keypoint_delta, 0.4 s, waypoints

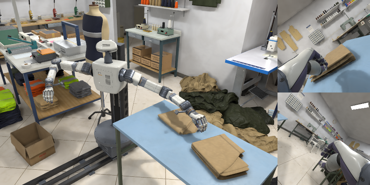R -710 893 1570, 19 74 -64, 21 -67 -71, 20, tips 15 29 124, 21 64 125, 4 65 125, -13 65 122, -27 67 109. L 425 927 1228, 30 74 -60, -32 67 67, 0, tips 15 -43 124, 22 -53 126, 4 -51 125, -13 -51 122, -27 -53 109. Base. Camera 1725, 0 46 89, 100 0 0

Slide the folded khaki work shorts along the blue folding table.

R500500500501497497499503503t500500500i500500500m500500500r500500500l500500500 L494528485494501497493501496t500497499i500502499m500501500r500500500l500500500 B500500500
